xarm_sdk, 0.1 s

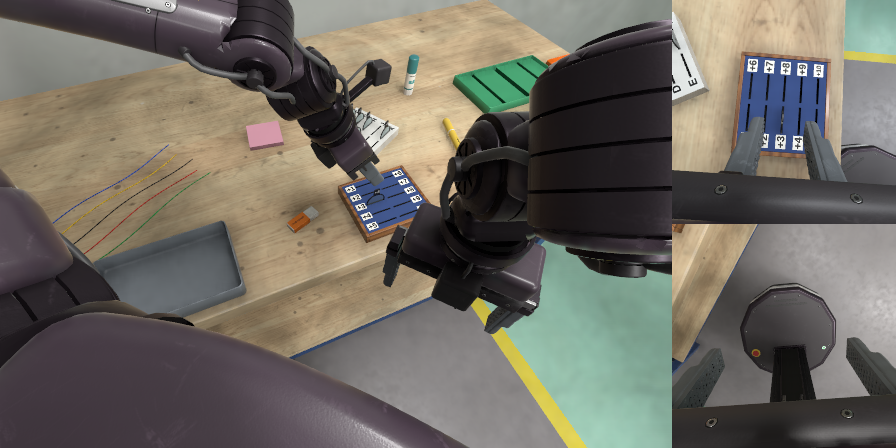R 307 0 165, 0 0 -100, 0 -100 0, 110. L 495 170 120, 39 -32 -86, -64 -77 0, 35. Camera 118 35 528, 51 27 -82, 46 -89 0
right.set_servo_cartesian([307.1, 0.1, 164.9, 179.9, 0.1, 0.1])
right.set_gripper_position(850)
left.set_servo_cartesian([494.5, 169.7, 120.0, -179.7, -30.4, -39.6])
left.set_gripper_position(270)

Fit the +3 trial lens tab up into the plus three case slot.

right.set_servo_cartesian([307.5, -0.1, 164.8, 179.9, 0.0, 0.0])
left.set_servo_cartesian([491.7, 172.2, 134.4, -179.6, -30.0, -39.7])
left.set_gripper_position(351)
